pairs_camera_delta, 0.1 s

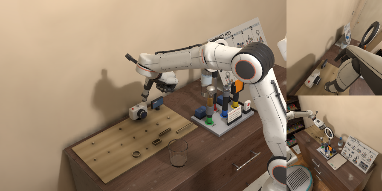R 51 -17 1591, -18 65 74, 70 -44 56, 68, tips 21 5 176, 21 127 178, 9 61 105, -14 57 94, -30 56 84. Base. Camera 1862, -7 -83 -55

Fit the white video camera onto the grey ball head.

position x=-44 y=+8 z=+33 rotation rx=+1.8 ry=+2.1 rz=+3.0 grip=+1 thumb thumb_x=+0 thumb_y=+0 thumb_z=+0 index index_x=+0 index_y=+0 index_z=+0 middle middle_x=+0 middle_y=+0 middle_z=+0 ring ring_x=+0 ring_y=+0 ring_z=+0 little little_x=+0 little_y=+0 little_z=+0
